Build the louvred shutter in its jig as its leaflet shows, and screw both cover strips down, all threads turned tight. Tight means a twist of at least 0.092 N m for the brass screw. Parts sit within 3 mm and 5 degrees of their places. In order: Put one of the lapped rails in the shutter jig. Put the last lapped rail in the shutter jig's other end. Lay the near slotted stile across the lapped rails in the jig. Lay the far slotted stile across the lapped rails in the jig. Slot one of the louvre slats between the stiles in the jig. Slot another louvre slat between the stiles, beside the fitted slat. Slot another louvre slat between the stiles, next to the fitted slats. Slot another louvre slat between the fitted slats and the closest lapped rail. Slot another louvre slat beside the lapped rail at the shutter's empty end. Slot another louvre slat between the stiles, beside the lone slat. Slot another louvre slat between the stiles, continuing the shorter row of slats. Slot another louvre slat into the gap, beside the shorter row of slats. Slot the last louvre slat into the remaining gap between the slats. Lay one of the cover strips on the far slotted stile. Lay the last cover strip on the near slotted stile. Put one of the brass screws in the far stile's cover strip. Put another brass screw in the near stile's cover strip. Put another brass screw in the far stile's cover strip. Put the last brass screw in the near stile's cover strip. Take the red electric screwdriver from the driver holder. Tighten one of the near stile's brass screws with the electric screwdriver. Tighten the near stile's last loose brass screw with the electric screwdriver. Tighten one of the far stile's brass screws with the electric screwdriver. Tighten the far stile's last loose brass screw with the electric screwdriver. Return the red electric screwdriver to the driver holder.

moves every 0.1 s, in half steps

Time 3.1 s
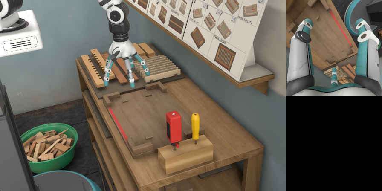C530 R470653558500600500465500594158t500410647i585472647m553573647r447573647l415472647e413506570

R498498499
R498502499
R498514500e500516500
R498530500e498532500
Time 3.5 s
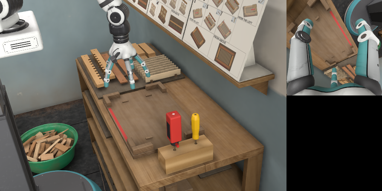C530 R470655558500600500465500594158t500410647i585472647m553573647r447573647l415472647e414507570

R496542501e500544500
R498550499e506548499
R498552499e506548499
R498546499e502546500
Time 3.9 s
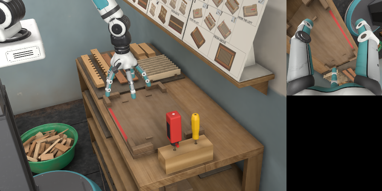C530 R470666558500600500465500594158t500410647i585472647m553573647r447573647l415472647e414517569

R498540500e498542500
R498540500e498542500
R498542500e500544500
R498542499e500544500
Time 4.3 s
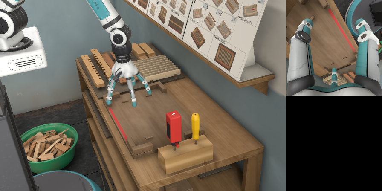C530 R470675558500600500465500594158t500410647i585472647m553573647r447573647l415472647e414527569

R498538499e498540500
R498526499e492534502
R498512500e492520502
hold
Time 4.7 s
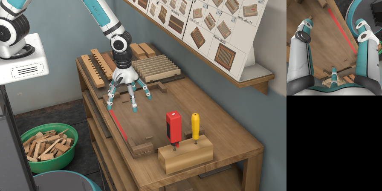C530 R470680558500600500465500594158t500410647i585472647m553573647r447573647l415472647e413533570

hold
hold
hold
hold
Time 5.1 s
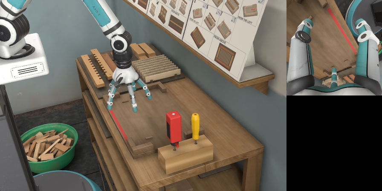C530 R470680558500600500465500594158t500410647i585472647m553573647r447573647l415472647e413533570

B502507500
B507520500
B512535500
B514544500
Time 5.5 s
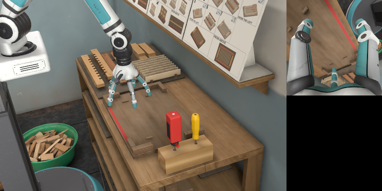C530 R469680569500600500465500594158t500410647i585472647m553573647r447573647l415472647e413533578

B514545501
B512536501
B507521500
hold
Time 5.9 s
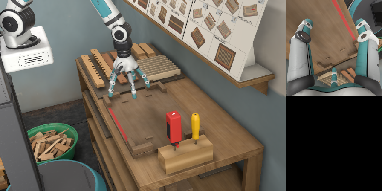C530 R469680584500600499465500594158t500410647i585472647m553573647r447573647l415472647e412533594

hold
hold
hold
hold
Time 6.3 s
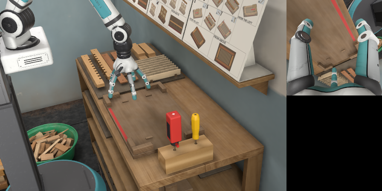C530 R469680582500600500465500594158t500410647i585472647m553573647r447573647l415472647e412533593

hold
hold
hold
Ri502500499l498500499
Ri509497496l491497496
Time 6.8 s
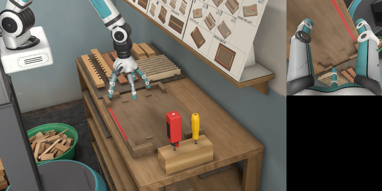C530 R469680582500600500465500594158t500410647i586472646m553573647r447573647l414472646e412533594

Ri513496493l487496493
Ri517494490l483494490
Ri513496492l487496492
Ri512496491l488496491
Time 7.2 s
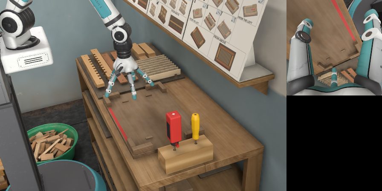C530 R469680582500600500465500594158t500410647i604466637m553573647r447573647l396466637e412533594

Ri510497492l490497492
Ri508497493l492497493
hold
R498498509500502500500t500503500m498497500r502497500
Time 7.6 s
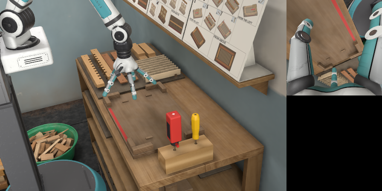C530 R469680582500600500466500594158t500410647i612463630m553573647r447573647l388463630e412533594

R500498525502506501500t500507500m496494500r504494500
R502500553504514501500t500510500m494492500r506492500
R505500585508524500500t500511500m494492500r506492500
R507500609511530502500t500509500m494492500r506492500
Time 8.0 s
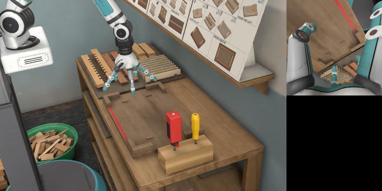C530 R470680596499600504478496598140t500422647i612463629m546563647r454563647l388463629e413534598

R507498619511532502500t500507500m494491500r506491500
R506500624513534501500t500505500m494491500r506491500
R506500624515534501500t500505500m494491500r506491500
R506500624514534499500t500506500m493491500r507491500
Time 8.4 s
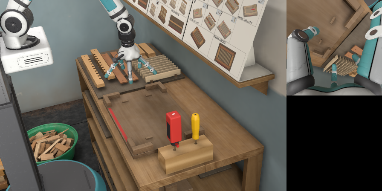C530 R471681623500599512503488599119t500429647i612463629m539553647r461553647l388463629e414534608

R509498625512534499500t500507500m493491500r507491500
R509498625512534499500t500508500m493491500r507491500
R509500625514534497500t500508500m493491500r507491500
R506500624513534495500t500508500m493491500r507491500
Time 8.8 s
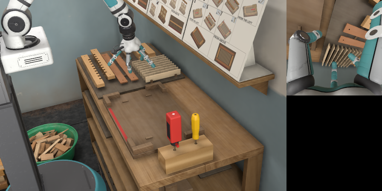C530 R473681650505598519527480594095t500439647i612463629m531542647r469542647l388463629e414536619

R506498624513534495500t500508500m493490500r507490500
R508498623513534495500t500508500m493490500r507490500
R508500623513534495500t500510500m497495500r503495500
R509500625513534493500t500511500m497495500r503495500
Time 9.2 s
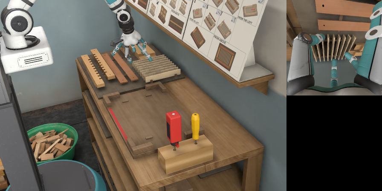C530 R475681676514596524549472583072t500450647i612463629m524533647r476533647l388463629e413539631

R507498626511534493500t500511500
R507498618510530491500m499499500r501499500
R506498603508528492500t500508498i498501502m495493498r505493498l502501502
R505498591509526494500t500502500i501500500m499500500r501500500l499500500
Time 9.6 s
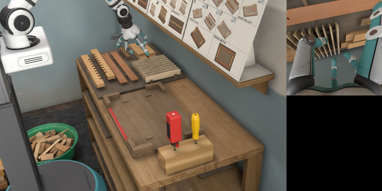C530 R477682701525594525564465568058t500460646i612463630m521529646r479529646l388463630e411543643

R503498585509524494500t500502499m499499499r501499499
R504498581506522492500t500501500m502502500r498502500
R504498581506522492500t500502500
R503498583507522494500
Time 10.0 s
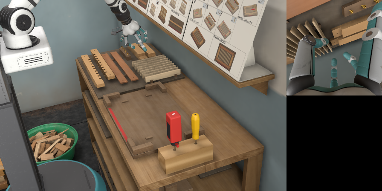C530 R478682719533591525572458555059t500462646i612464630m522530646r478530646l388464630e409549653

R504498587507524494500
R505500591504526493500
R509506599504528491500
R512514606506528490500
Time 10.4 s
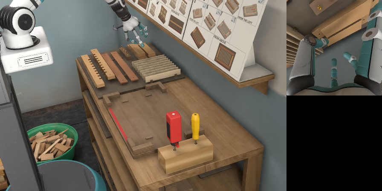C530 R480683739542588520579453540059t500462646i612464630m523530646r477530646l388464630e407558664

R522532587504524493500
R530548559503514495500
R529546528503506497500
R519530510
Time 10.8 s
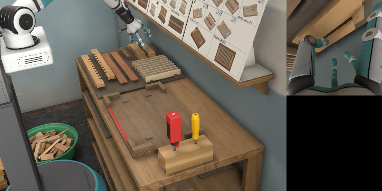C530 R486692751546587517581450531060t500462646i612464630m523530646r477530646l388464630e408576673

R508512500
R501504498
hold
hold
